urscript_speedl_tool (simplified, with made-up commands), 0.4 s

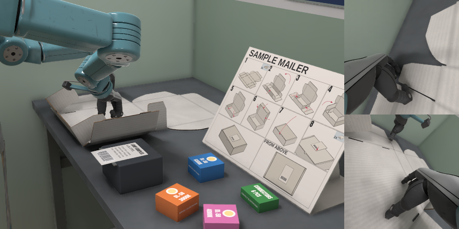R -186 517 1270, 0 100 0, 44 0 90, 60, tips 17 -4 125, 17 98 126, 6 44 75. L -235 532 1563, -2 98 -18, -12 -18 -98, 24, tips 16 -20 106, 17 -74 107, 6 -43 74. Base. Camera 533, 0 36 93, 100 0 0

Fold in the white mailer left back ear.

right: speedl(in_tool([-0.032, -0.023, -0.015, 0.00, 0.00, 0.00]), a=5)
right: rq_move(83)
right: set_thumb([-0.008, -0.041, -0.009])
right: set_index([-0.006, 0.034, -0.006])
right: set_middle([0.000, 0.000, 0.000])
left: speedl(in_tool([0.028, 0.037, 0.011, 0.00, 0.00, 0.00]), a=5)
left: rq_move(190)
left: set_thumb([0.000, 0.000, 0.000])
left: set_index([0.000, 0.000, 0.000])
left: set_middle([0.000, 0.000, 0.000])
set_base([0.000, 0.000, 0.000])
